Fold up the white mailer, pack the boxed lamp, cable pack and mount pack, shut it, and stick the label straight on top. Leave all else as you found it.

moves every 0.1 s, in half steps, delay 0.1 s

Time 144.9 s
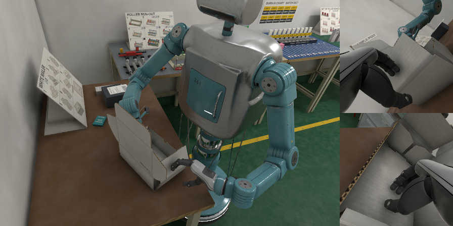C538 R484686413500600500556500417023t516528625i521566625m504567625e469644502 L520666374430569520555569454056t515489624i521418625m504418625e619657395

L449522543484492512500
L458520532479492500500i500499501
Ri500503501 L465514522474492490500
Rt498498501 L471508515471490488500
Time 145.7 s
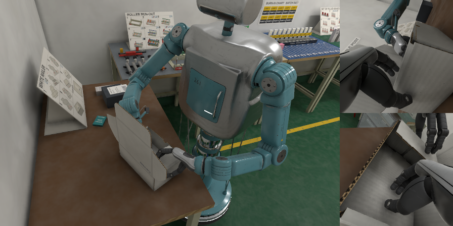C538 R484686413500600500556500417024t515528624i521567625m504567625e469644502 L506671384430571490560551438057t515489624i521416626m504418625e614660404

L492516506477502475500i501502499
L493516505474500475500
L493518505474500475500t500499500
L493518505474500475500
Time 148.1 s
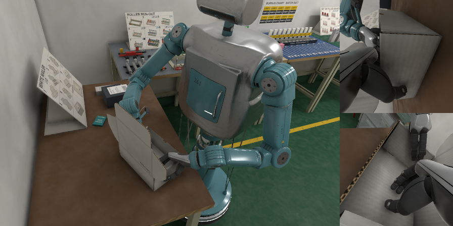C538 R485686413500600499556499417026t515527624i521567626m504569626e469645502 L506679381443572461568516429018t515469623i521436624m504436623e615659401

Rm500498500 L502498494506500508500i499515495m500505499
L501498496503500505500t503481494i499516495m500506499
Ri500502500 Lt503480493i499518494m500508498
Rt499493501m500499499 Lt503479492i499519493m500509497
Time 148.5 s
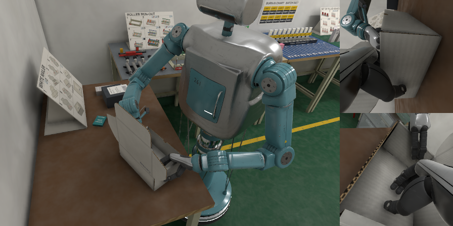C538 R484686413500600499556499417027t515525625i521568626m504567626e469645502 L507679380439571465567524430016t515467623i521436625m504436624e617659400

Lt503478492i499520493
Rt499494501i500501500 Lt503477491i499520492m500509496
L497496497t504476491i499521492
L497494497t504475490m500510496
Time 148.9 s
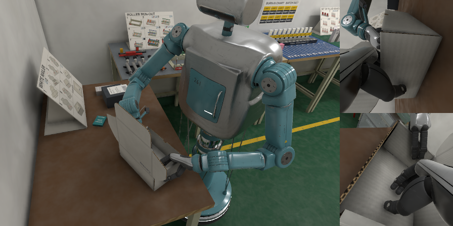C538 R484686413500600499556499417027t515525625i521568626m504566625e469645502 L507679380439571466567524430015t514467623i522437625m504437624e617659400

Rt499495501i501500500 L498490499t504474489i498522491
Ri500499500 L498488499t503472488m501510496
Rt499496501 L498486499
L498486499t503470487i498523490m501511495
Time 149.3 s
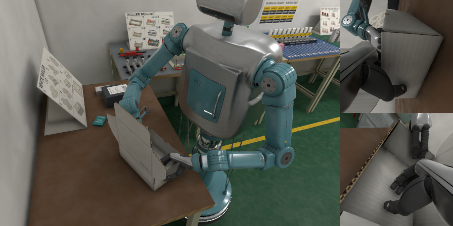C538 R484686413500600499556499417027t515525625i521568625m504566625e469644502 L506678380439571465567524430014t516467623i522438625m504438624e617659400

Rt499498500 L498488499t503469486i498523490m500512495
Lt502471488i495519492
Rt499500500 L500498503t500479492i496510496m500507498
Rt499501500 L499504502t503475489i501514494m501509496e498502509
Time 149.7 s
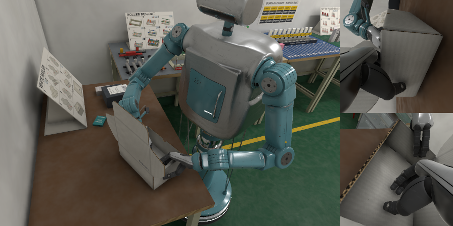C538 R485686412501600498556498417028t515523625i521566625m504566625e469644502 L506677380439571465567524430005t515463623i519445623m504441623e617659399

Rt499502500 L500508500t504471486i501517492m501510495
Rt499502500 L499510502t504468484i499518491m500511495
Rt499502500 L499508502
Rt499502500 Lt504467484i500519491m500512495
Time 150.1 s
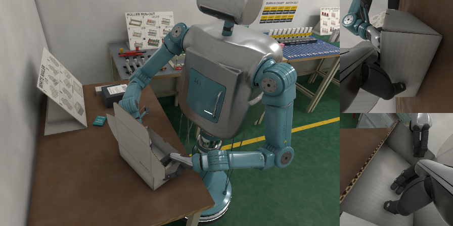C538 R484686413500600499556499417027t515525625i521567626m504566625e469644502 L507678380439571465567524430005t515463623i520446623m505442623e617659400

Rt499502500i500499500 Lt503468484i496517492m500511495
Rt499502500 Lt503470486i497515493
Ri501498500 Lt504472487m501509495
Rt499503500 L497502500t503479492i500511495m501507497
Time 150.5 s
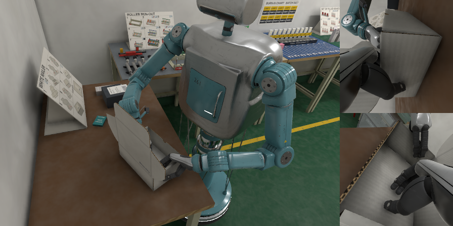C538 R484686413500600500556500417026t515526625i521568626m504566625e469644502 L507679380439571465567524430004t514464623i520446624m503443624e617659400

L495510503497500495500t500492498i496504498m500502499
Ri500498499 L493518505491502489500t499500500i497499500m499500500
Rt499503499 L495524503486502485500t499501499i498498500m500498500
Rt500503499 L497528497488500484500
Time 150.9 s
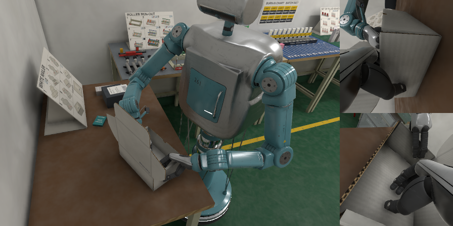C538 R484686413500600500556500417025t514527625i522566626m504566625e469644502 L506679380440571463568519429007t514466624i520446624m503443624e616659400

Ri500501500 L500524497489500485500t501498499m500499500
L503518497489500488500t502501501i502495502m501498502
Rt500502500i499501501 L503520497492500491500t502497500i502499501m501499501
L503524497492500493500t501496499i501502499
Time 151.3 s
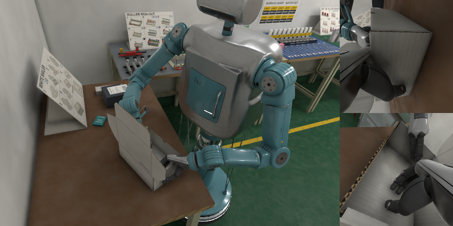C538 R484686413499600500556500417023t515527624i522565625m504566625e469644502 L506682380447573457569507428011t514467623i519442624m504440624e613660400

L503524497t500499500i500500499m500499500
Ri500502501 L503526497t499503500i499497500m499499500
L503528497496500499500t500504501i499496501m499498500
Rt501503500i500503500 L503530497t500505501i500496501m500497500
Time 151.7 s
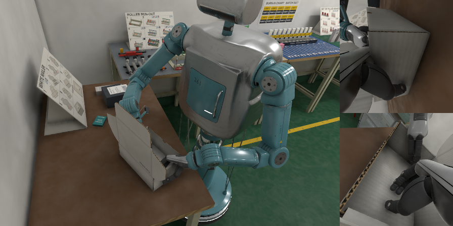C538 R484686413500600500556500417023t514527624i521565625m504566625e469644502 L506683380449574456569504428011t515466623i520441624m504439625e612660400

Rt502503500 L503530497493502499500t500505500i501495500m500495500
R500510500t502500500i500506500m500503500 L504532495493502499500i501496500
R501472498t502493500i500512500m500508500 Lt501502500i501497500
R501428498t502484500i500519500m500513500 L504528495
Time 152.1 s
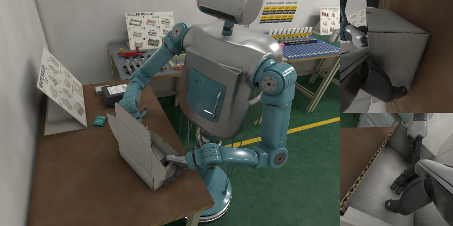C538 R484686414500600500556500417024t514528624i521567625m504567625e469644502 L506684380451575456569503428022t514472624i520436625m504435625e612660400

R496398499t500480500i500517500m500516501 L501514496
R493402505t499483500i500512500m500515500 L501494498495502506500
R485422514 L501478498496500507500e506500505
R475442523i500502500 L501462498499500507500t500503500i500497500m500497500e503500503
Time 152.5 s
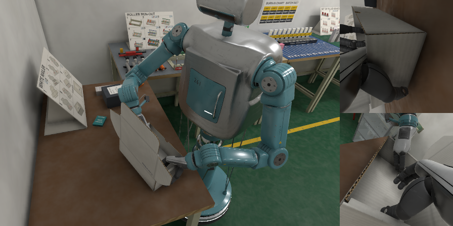C538 R484669414500600500556500417062t516509625i521587625m504585626e464639501 L507684379451575455569501428024t515473624i521434625m504434625e612660400

R457466540 L502432501e491498489
R441486552 L501410498502500501500e480496477
R429500563 L507416495510492498500
R424506569 L512438492522484496500
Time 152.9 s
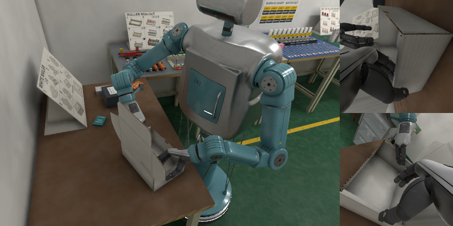C538 R475660421500600500556500417070t515504624i521589625m504589625e459635507 L507671379449573455569504428029t515475624i521431625m504431625e610660398

R421508572 L518460489531476492500
R420508573 L522476484538472490500
R420510573 L526490480542468489500
R420510573 L530498478543466490500
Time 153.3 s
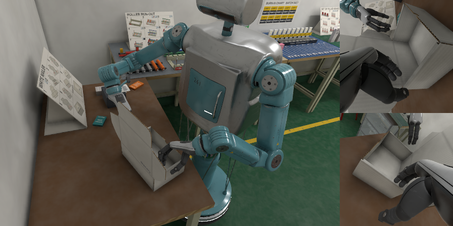C538 R459662436500600499556500417070t515504624i521589625m504589625e457630522 L511661377459584464580514441029t515475624i521431625m504431625e605660396

R421508572 L533502478545466489500e489506512
R423508573 L534506477546466487500e489504512
R426508576 L532506475547464488500e489502509
R430506580502502501500 L531506477545466489500
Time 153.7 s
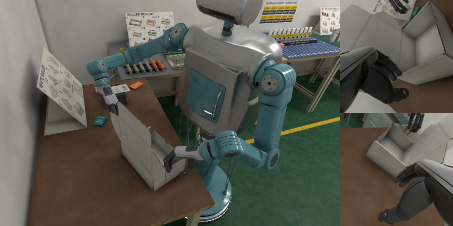C538 R442663452500600499556499417070t515504624i521589625m504589625e457625533 L518661373473595486592522469029t515475624i521431625m504431625e603660398

R439504585504506501500 L520506486528478493500
R446500589506508502500
R454500595509510502500
R457500598509512502500
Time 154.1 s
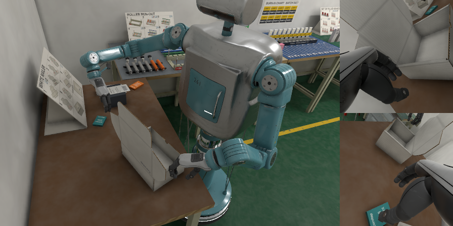C538 R429664470499600501553501415070t515504624i521589625m504589625e458619542 L523663371479598503597521489029t515475624i521431625m504431625e602661399

R457498598509512502500
R457498598509512502500 L500500500
R460498598509512502500
R460498598509512502500
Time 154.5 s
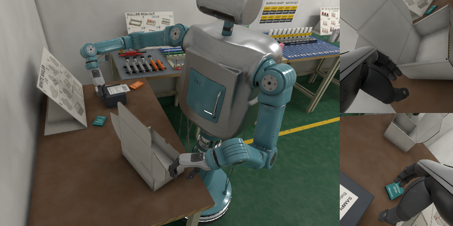C538 R420663491498600507546507411070t515504624i521589625m504589625e460611552 L523662371479598502597521489029t515475624i521431625m504431625e602661399

R458498599511512502500
R457500598511512502500
R458500596509512502500 L500500500
R461502593509510502500
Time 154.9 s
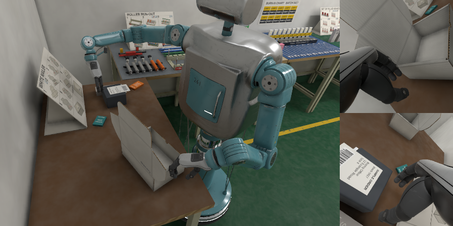C538 R411663512498599514537514408070t515504624i521589625m504589625e462605557 L523662371479598502597521489029t515475624i521431625m504431625e603661399

R468510576509508502500
R475520555506506502500
R486538531
R494548513503502500500
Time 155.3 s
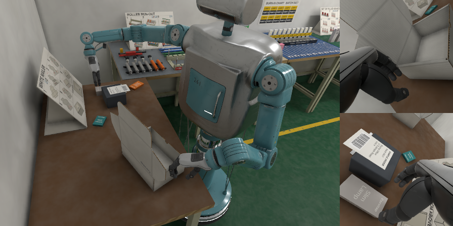C538 R404665528497598518531518407070t515504624i521589625m504589625e461605557 L523662371479598502597521489029t515475624i521431625m504431625e603661399

R497534503
hold
R500502500
hold
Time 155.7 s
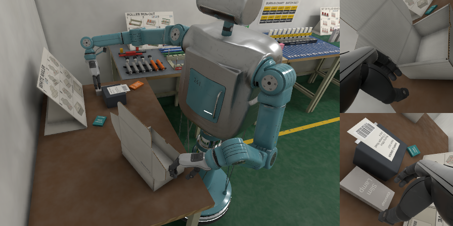C538 R403671530498598519530519407070t515504624i521589625m504589625e461608555 L523662371479598502597521489029t515475624i521431625m504431625e602661399

hold
R499526502
R497550503500498500500
R496562502
R497556500
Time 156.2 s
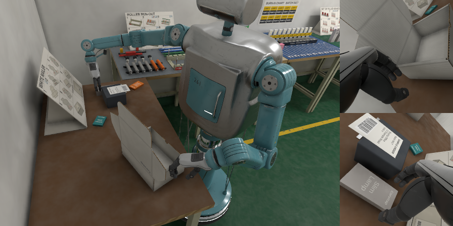C538 R403677531498598519531519407070t515504624i521589625m504589625e460611553 L523662371479598502597521489029t515475624i521431625m504431625e603661399

R500536500
hold
R500502500
Rt500503500i500497500m500497500
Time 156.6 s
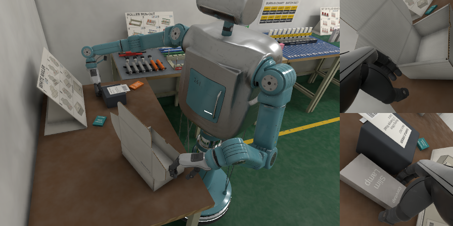C538 R402685531498598519531519407070t515504624i521589625m504589625e460616549 L523662371479598502597521489029t515475624i521431625m504431625e602661399

Rt500509500i500492500m500492500
Rt500512500i500488500m500488500
Rt500511500i500488500m500488500
Rt501500500i500499500m500501500
Rt500507499i500498499m500500499
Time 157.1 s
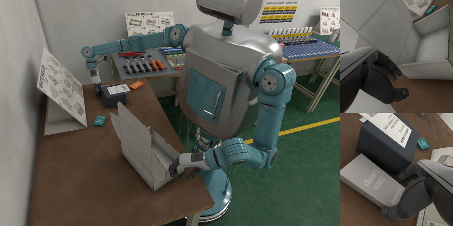C538 R402685531498598519531519407052t515512625i521579625m504579625e460616549 L523662371479598502597521489029t515475624i521431625m504431625e603661399

Rt501516498i500494499m500498499
Rt501519497i500489499m500494499
R499500502
R495500514500508500500t501519497i500486498m500490499
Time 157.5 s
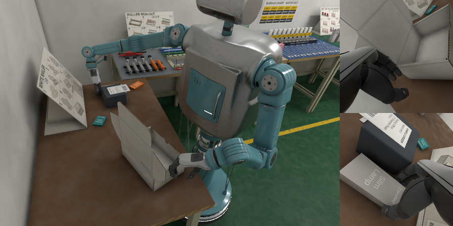C538 R402685531498598519531519407050t515515624i521579625m504581625e460616549 L523662371479598502597521489029t515475624i521431625m504431625e603661399

R490500526500516500500i500485498
R488500535500518500500t501519497
R489500530500518500500t501515498i499490499m500494499
R493500520t500505500i500497500m500498500
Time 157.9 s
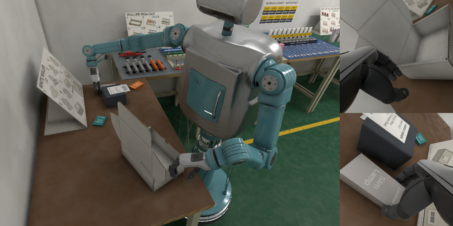C538 R401685535499598519523519404049t515515624i521578625m504579625e459615549 L523662371479598502597521489029t515475624i521431625m504431625e603661399

R496500507502504501500t500499500i500501500m500501500
Ri500502500m500502500
Rt500499500i500502500m500502500
Rt500499500i500502500m500503500
